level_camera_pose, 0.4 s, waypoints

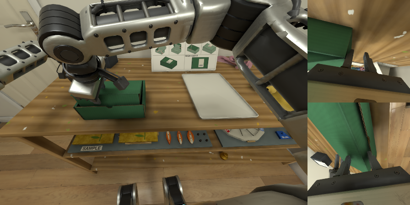R -185 229 264, -26 88 39, -7 39 -92, 50. L -249 285 419, 67 74 2, -3 0 100, 30. Base. Head -8 46. Camera 1142, 0 72 69, 100 0 0
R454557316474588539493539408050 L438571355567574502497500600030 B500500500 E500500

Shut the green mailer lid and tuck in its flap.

R452561310474591533495533406070 L438571355567574502496500600030
